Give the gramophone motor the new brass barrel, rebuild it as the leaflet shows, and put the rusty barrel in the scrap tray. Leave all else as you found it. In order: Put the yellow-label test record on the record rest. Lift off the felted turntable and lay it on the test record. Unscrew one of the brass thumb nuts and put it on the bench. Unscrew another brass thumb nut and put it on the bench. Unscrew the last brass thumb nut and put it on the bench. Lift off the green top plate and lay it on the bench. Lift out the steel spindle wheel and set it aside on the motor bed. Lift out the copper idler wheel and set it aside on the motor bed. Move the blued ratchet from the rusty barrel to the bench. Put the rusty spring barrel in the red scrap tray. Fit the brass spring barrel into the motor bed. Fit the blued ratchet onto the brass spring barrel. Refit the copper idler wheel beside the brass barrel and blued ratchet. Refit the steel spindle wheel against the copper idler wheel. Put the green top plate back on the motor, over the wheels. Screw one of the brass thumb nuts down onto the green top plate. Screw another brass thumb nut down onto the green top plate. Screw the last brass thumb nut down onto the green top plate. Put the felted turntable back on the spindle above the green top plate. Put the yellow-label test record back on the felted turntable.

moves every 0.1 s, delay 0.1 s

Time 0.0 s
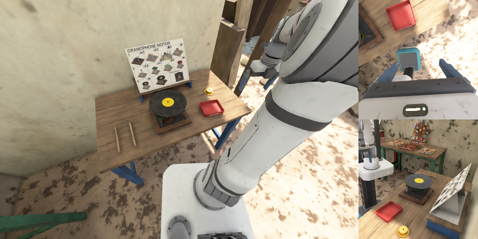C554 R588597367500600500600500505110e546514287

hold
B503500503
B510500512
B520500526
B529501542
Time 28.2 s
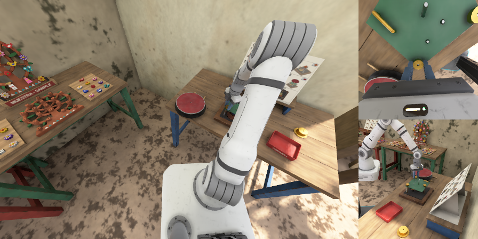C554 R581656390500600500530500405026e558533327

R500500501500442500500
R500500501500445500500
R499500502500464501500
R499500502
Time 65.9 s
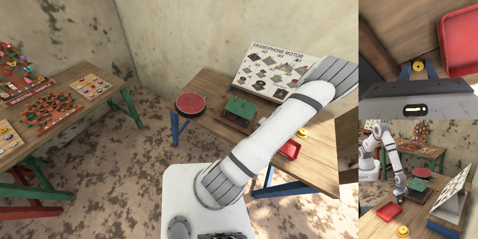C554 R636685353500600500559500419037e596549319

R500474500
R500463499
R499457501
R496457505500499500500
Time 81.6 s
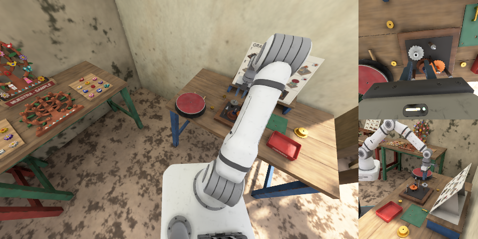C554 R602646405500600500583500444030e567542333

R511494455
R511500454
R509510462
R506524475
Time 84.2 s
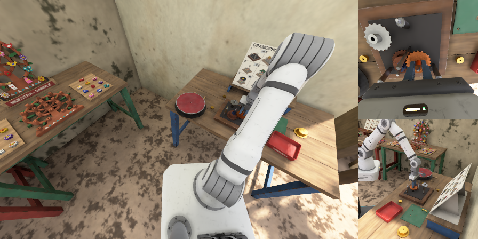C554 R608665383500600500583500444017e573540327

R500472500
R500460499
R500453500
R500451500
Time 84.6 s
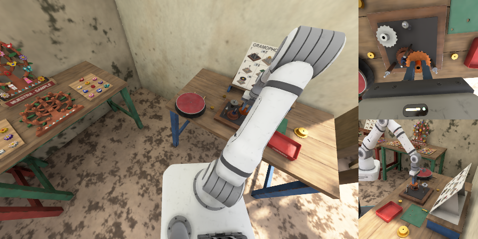C554 R608653382500600500583500444017e571535323

R505460501
R514473504
R524492507
R534510511
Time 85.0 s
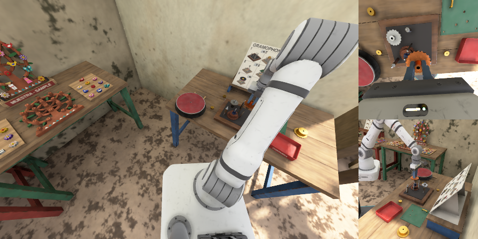C554 R612638384500600500583500444017e568530317

R534527511
R527538509
R516544505
R507546502
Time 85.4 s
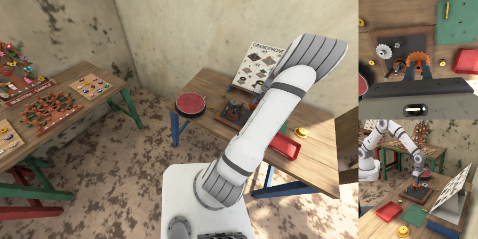C554 R624650388500600500583500444017e577539324

R501539500
R499525500
R499511500
R500503500
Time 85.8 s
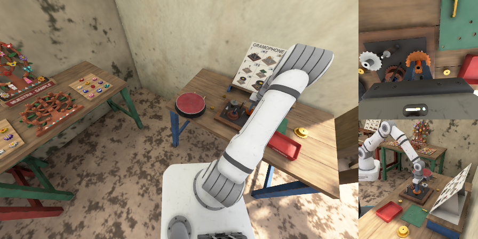C554 R625664388500600500583500444017e582546330

hold
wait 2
R500500500500500500513
hold
hold
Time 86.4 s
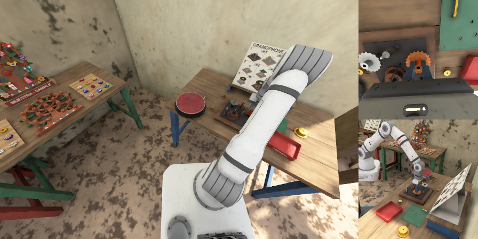C554 R625665388500600500583500444017e582547330

hold
hold
hold
R500494499
R500485499
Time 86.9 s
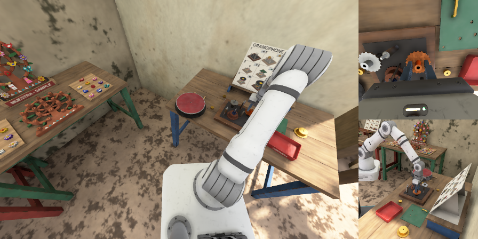C554 R625665388500600500583500444030e582547330

R499473500
R499462500
R494459500500503500500
R484463499500508500500
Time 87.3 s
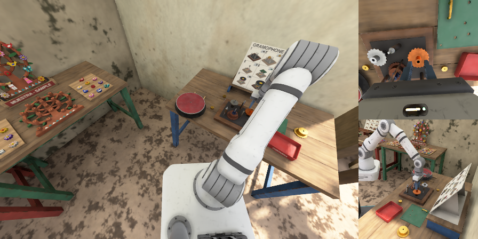C554 R625655388500600500583500444030e579542327

R470474499499516500504
R456484499499523500500
R450495500500527500500
R451502500500526500500
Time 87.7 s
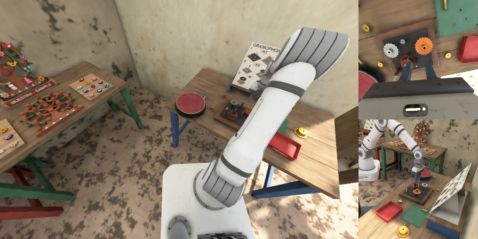C554 R614644388500600500570500428034e571534322

R462515500500520501500
R477532499500513501500
R489540499
R496536500500502500500
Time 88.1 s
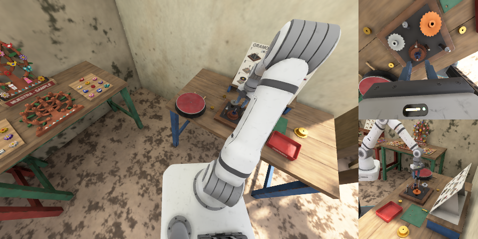C554 R599647388500600500547500412034e565532323

R499524500
hold
R501502500
hold
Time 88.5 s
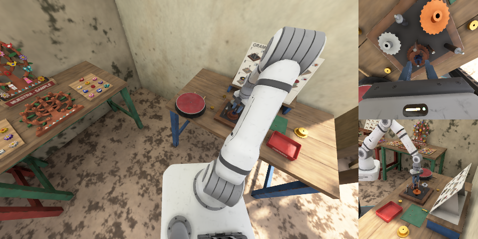C554 R597660387500600500544500410034e566537328

R500500500
R500505500
R500514500
R500518500
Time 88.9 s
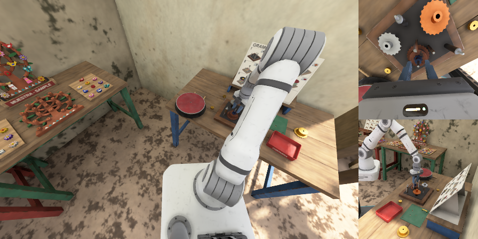C554 R597661388500600500544500410034e566537328

R500515500
R500508499
hold
R500500500
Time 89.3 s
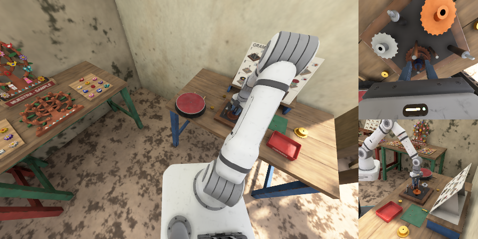C554 R597667388500600500544500410034e568540331

R500500500500500500466
hold
hold
hold
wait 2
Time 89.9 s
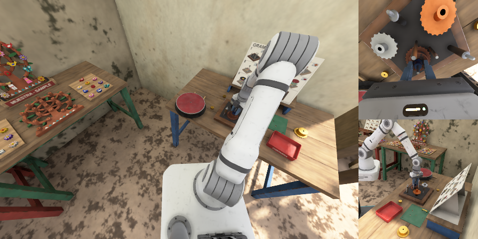C554 R597667388500600500544500410024e568540331

hold
hold
R500498500
R500491500
R500481500
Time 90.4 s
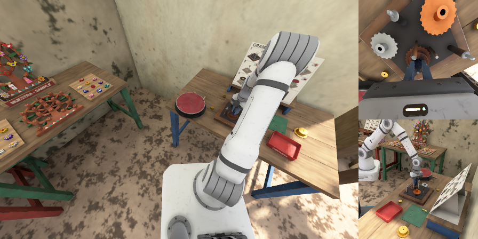C554 R597667387500600500544500410017e568540331

R500468500
R499461501
R496466506
R492480513
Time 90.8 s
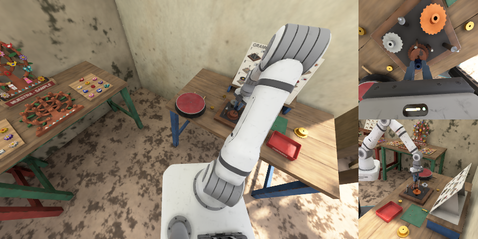C554 R597656388500600500544500410017e565535326

R486502524
R481519533
R478530538
R478532539
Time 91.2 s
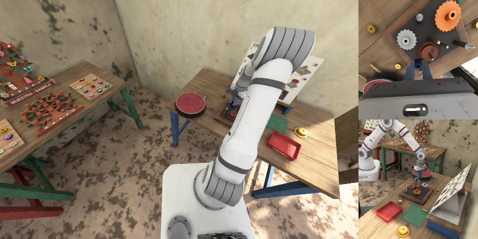C554 R590656398500600500544500410017e563537330

R477532539
R477532539
R477532539
R478532538
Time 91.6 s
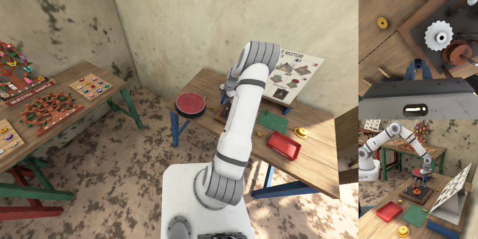C554 R581669415500600499544499410017e560550344

R483531530
R488529520
R495520509
R498511503
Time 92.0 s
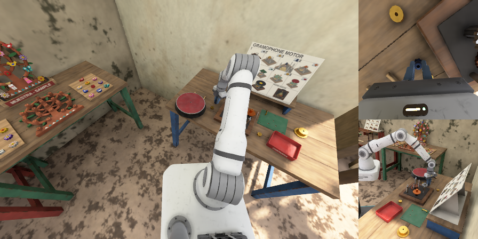C554 R574681425500600500544500410017e557563354

R500503500
hold
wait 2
R500500500500500500513
hold
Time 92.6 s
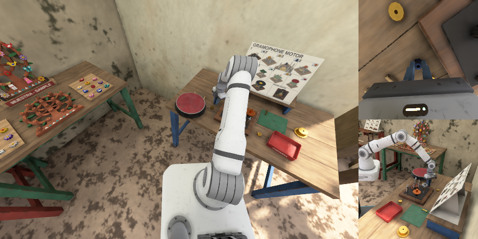C554 R574683426500600500544500410017e557566356

hold
hold
R500496500
R500488500
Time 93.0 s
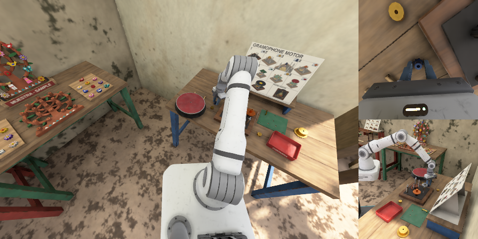C554 R574684426500600500544500410030e557566356

R501477499
R501466498
R504463493500500500540
R508465485500500500540
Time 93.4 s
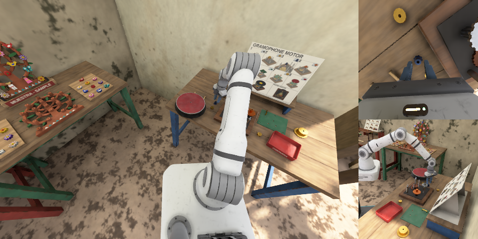C554 R574675426500600500544500410030e557561353

R514471475499500500540
R520476466499500500535
R523480460
R524481458
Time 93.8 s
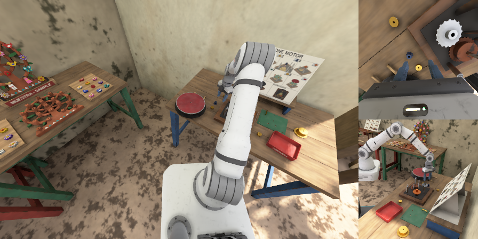C554 R578664418500600500544500410052e558549344

R524480458
R524481459500500500500
R523485461
R521492465
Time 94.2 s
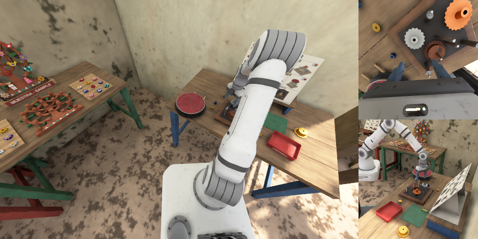C554 R590655399500600500544500410074e562538331

R516506474
R509524484
R504533493
R502530498
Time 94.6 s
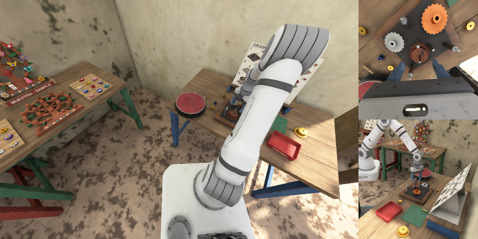C554 R596655389500600500544500410074e565535327

R500519499
R500509499
hold
hold
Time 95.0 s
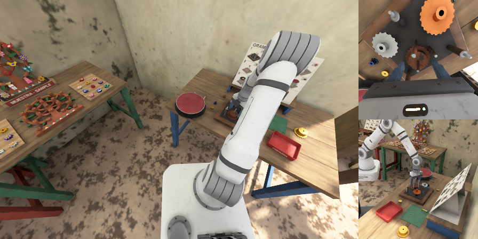C554 R597666387500600500544500410074e568539330

hold
hold
R499510500
R499519500
R499520500
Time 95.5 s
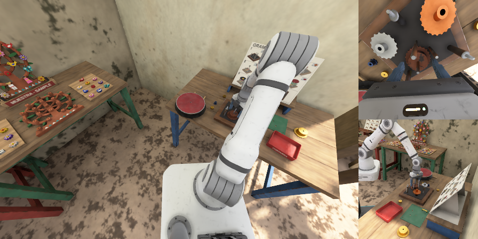C554 R597668388500600500544500410074e568540331

R500513500
R500506499
hold
hold
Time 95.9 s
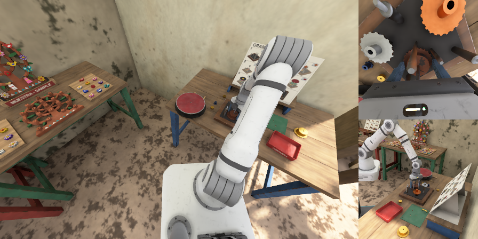C554 R597673387500600500544500410074e569543334

R500500500500500500460
R500500500500500500460
R500500500500500500460
hold
R500499500500500500460
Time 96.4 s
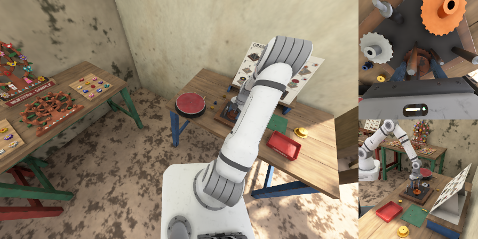C554 R597673387500600500544500410059e569543334

R500499500500500501460
R500498500500500500490
R500491500500500500490
R500480500500500500490
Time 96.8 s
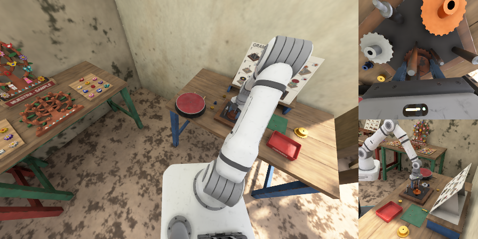C554 R597673387500600500544500410057e569543334

R500466499
R500456499
R500452499
R500452500
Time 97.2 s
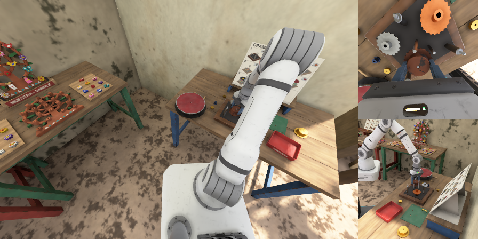C554 R597662387500600500544500410057e567537328

R500453499
R502455498
R508466493500499500500
R517479487500497500500
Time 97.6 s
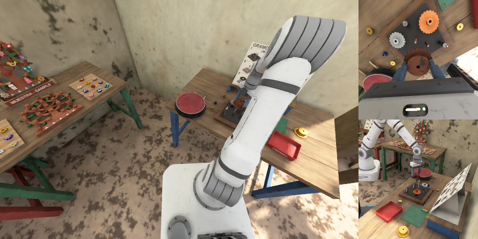C554 R597641387500600500544500410057e562530320

R527496479500496500500
R535508472500495500500
R540516468500494500500
R541518467500494500500
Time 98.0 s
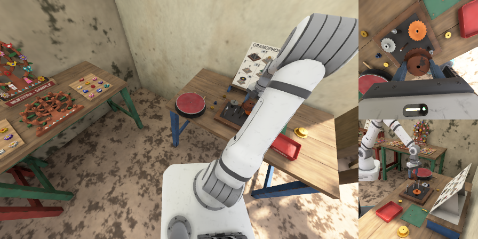C554 R607640379500600500549500413057e566528315

R541518467500494500500
R540517467500494500500
R540517467500493499500
R540518467500493499500
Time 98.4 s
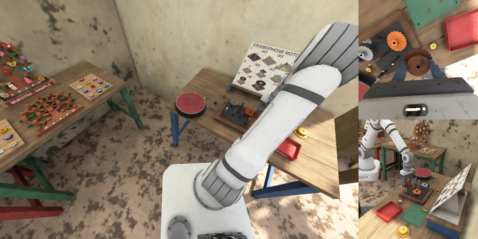C554 R626648364499600500557501418057e575530312

R540518467500494500500
R541517467500494500500
R541517468500494499500
R541517468499494499500
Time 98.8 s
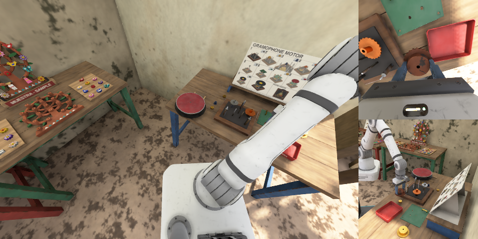C554 R643656351499600501565501424057e586535309

R541517468499494500500
R540518468500494500500
R534523472500495500500
R526529478500496499500
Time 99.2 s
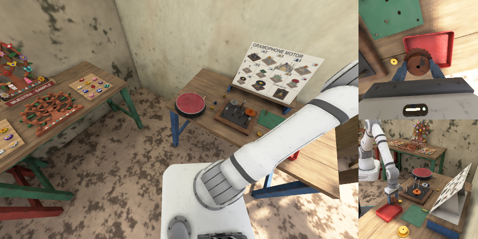C554 R660664338499600500571500430057e598542305

R515536488
R505537496
R500527500500500500500
R499514501
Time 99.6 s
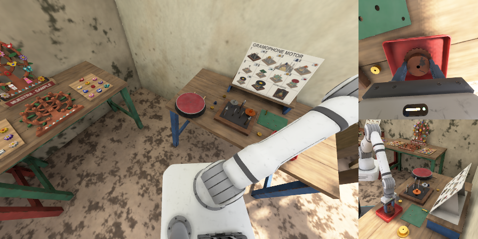C554 R665679333500600500573500432057e608551305

hold
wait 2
R500499500
R500500500500500500513
hold
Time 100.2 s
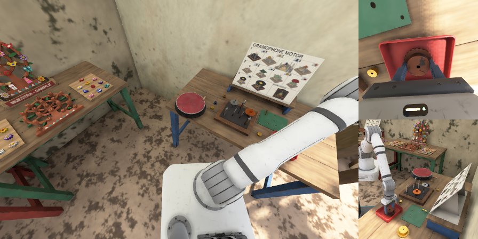C554 R665681333500600500573500432057e609554305

hold
hold
R500498500
R500489500
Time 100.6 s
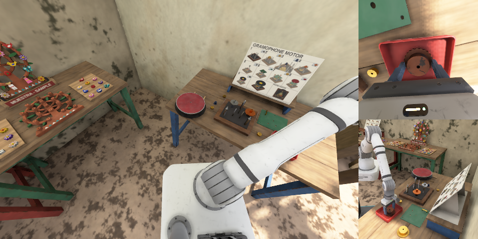C554 R665681333500600500573500432070e609554305

R502480501
R509476505500502499500
R518480510501504499504
R529489515501507499500
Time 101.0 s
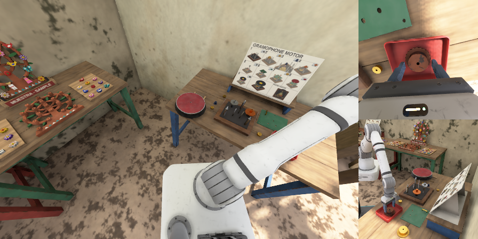C554 R667675334500600500572500431070e607551305

R538497519501509498500
R544502522501510497500
R545504523502510497500
R545504523502511497500
